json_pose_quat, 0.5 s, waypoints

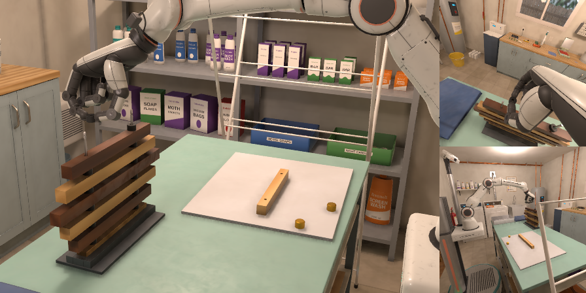R 846 120 314, 1 35 -94, 100 -2 1, 6, tips 24 47 154, 26 84 157, 9 63 92, -14 60 82, -31 58 74. Base. Camera 221 1047 664, 32 -88 -34, -94 -35 2
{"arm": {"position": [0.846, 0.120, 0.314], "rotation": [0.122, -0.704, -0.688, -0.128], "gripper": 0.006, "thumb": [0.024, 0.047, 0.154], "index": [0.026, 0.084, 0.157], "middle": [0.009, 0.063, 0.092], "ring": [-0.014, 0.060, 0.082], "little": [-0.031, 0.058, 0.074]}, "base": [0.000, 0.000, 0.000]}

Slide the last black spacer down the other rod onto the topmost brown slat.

{"arm": {"position": [0.847, 0.147, 0.298], "rotation": [0.120, -0.705, -0.687, -0.129], "gripper": 0.000, "thumb": [0.025, 0.050, 0.153], "index": [0.026, 0.080, 0.155], "little": [-0.030, 0.059, 0.073]}}
